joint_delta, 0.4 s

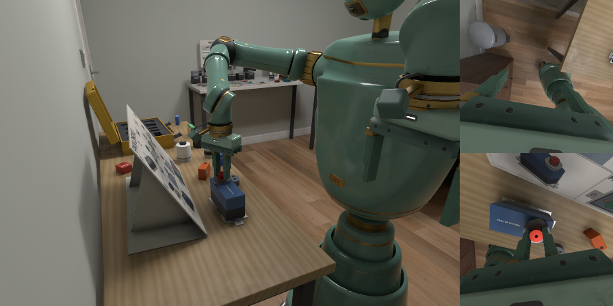R joints 114 31 -118 108 -106 79 -161, 457 -135 101, 0 1 -100, 51 -86 -1, 24. L joints 0 122 17 123 148 -93 66, 369 347 275, 0 0 -100, 0 -100 0, 110. Torso joints 302. Base. Camera 716 576 476, -34 -86 -38, -93 38 -1

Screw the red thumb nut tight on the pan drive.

R480509527500475527844476 B500500500
